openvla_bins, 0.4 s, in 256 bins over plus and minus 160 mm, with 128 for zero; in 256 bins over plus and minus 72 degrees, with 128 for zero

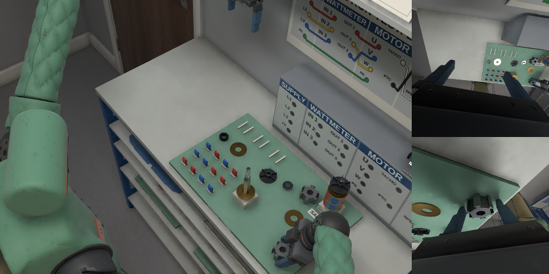R 213 317 1296, -43 45 78, -31 74 -59, 68. L 108 -350 1360, 0 62 78, 53 66 -53, 110. Camera 1246, 0 -62 -78

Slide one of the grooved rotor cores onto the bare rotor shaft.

128 128 129 128 128 128 65 128 128 128 128 128 128 255
